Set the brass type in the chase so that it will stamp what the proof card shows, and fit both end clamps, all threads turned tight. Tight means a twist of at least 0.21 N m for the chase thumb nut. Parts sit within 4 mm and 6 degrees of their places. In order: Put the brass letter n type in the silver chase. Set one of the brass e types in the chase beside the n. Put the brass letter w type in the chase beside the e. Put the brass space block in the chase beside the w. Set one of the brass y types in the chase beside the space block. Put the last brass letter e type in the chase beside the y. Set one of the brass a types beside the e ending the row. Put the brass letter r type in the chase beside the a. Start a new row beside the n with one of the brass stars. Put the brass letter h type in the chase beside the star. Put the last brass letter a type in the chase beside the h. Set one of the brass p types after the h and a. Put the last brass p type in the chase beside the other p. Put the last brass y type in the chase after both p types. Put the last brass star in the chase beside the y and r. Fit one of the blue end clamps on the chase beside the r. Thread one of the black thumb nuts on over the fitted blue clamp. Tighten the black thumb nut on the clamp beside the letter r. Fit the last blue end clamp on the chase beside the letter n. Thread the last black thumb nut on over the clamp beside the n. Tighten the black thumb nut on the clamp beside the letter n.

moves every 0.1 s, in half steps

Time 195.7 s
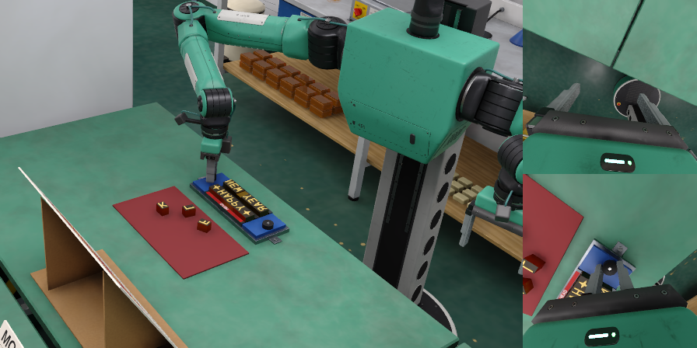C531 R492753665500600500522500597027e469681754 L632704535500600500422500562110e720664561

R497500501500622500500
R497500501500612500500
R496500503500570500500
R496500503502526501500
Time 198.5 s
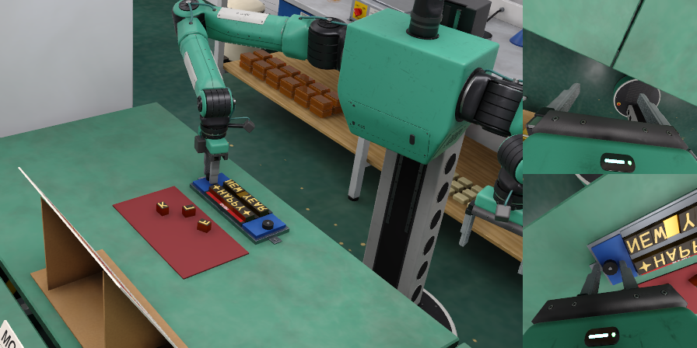C531 R491754665500600500547500412036e469678753 L632704535500600500422500562110e720664561

R500498500500380500500
R501500503500396500464
R501498503500480500500
R502498501500570500500e498498495
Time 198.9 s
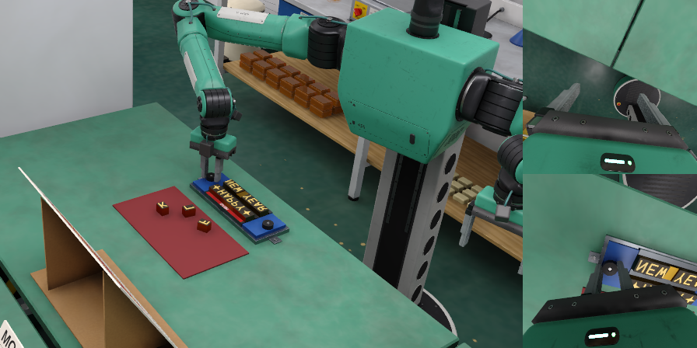C531 R491754665500600500588500453026e469678753 L632704535500600500422500562110e720664561

R499498502500612500500
R499498502500620500500
R499498502502620501500
R499498502502620501500e497498496
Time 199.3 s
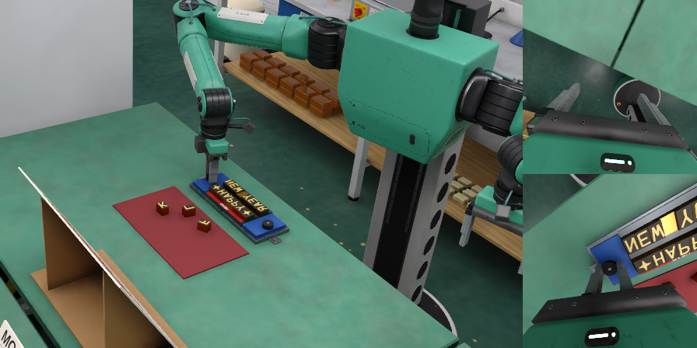C531 R491754665500600500521500402026e469679753 L632704535500600500422500562110e720664561

R499498502500620500500
R499498502500620500500
R499498502500620500500
R499498502500620500500
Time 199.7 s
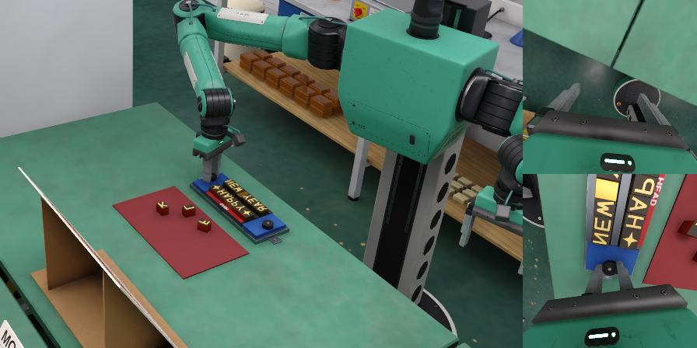C531 R491754665500600500437500423026e469679754 L632704535500600500422500562110e720664561

R498498499500620500500e498498495
R498498499500618500500
R498498499500618500500
R497498501500620500500
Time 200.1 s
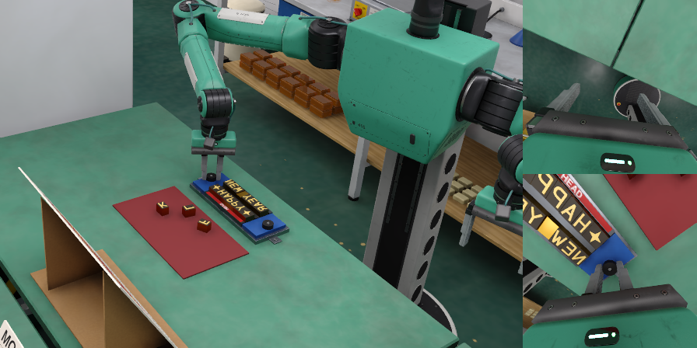C531 R492754665500600500400500501026e469680753 L632704535500600500422500562110e720664561

R497498501500620500500
R497498501500620500500
R497498501499620502500e499498497
R497498501499620502500
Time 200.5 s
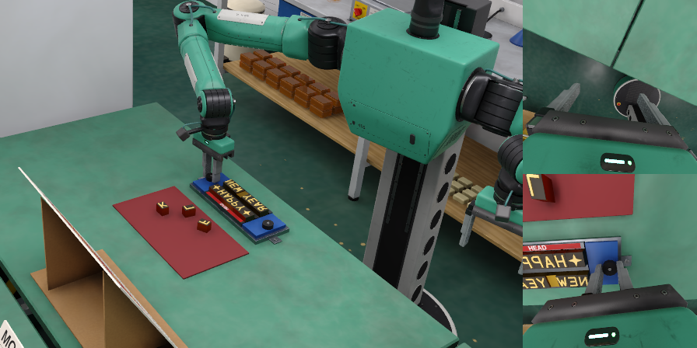C531 R492754665500600500438500579026e469680754 L632704535500600500422500562110e720664561

R496498500500620500500
R496498500500620500500
R497498501502620501500
R497498501502620501500e498500495
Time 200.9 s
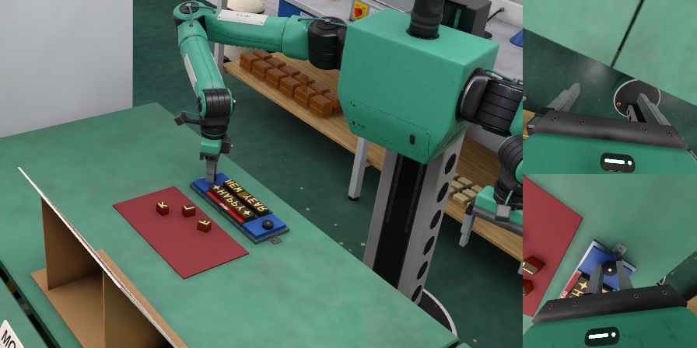C531 R491754665500600500523500597025e469681754 L632704535500600500422500562110e720664561

R497498501502620501500
R497498501502612501500
R497498501500570500500
R497498501500526500500
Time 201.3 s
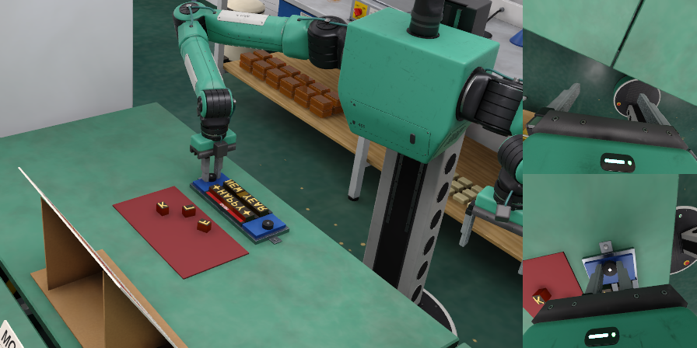C531 R491754665500600500583500556025e469682754 L632704535500600500422500562110e720664561

hold
hold
R497498501500450500511
R497498501500400500500e497494496
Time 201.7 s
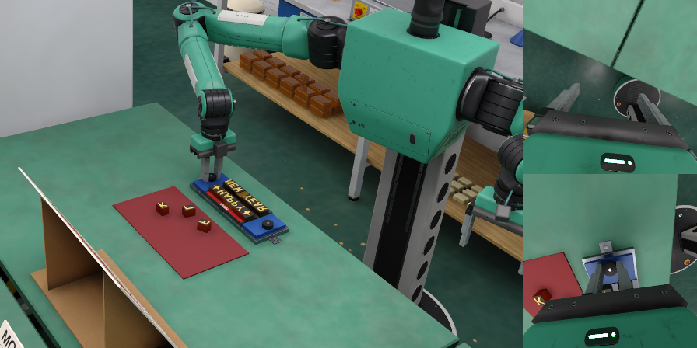C531 R491754665500600500576500565028e469682754 L632704535500600500422500562110e720664561

R499498502500380500500
R502498501499380502500
R502498501499380502500
R502498501500378500500e497494496
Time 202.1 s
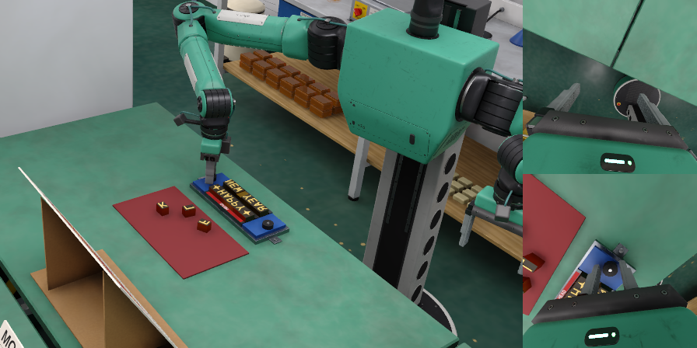C531 R491754665500600500508500600036e469681754 L632704535500600500422500562110e720664561

R502500501500380500500
R499498502500382500500
R501498503500380500500
R501498503500380500500
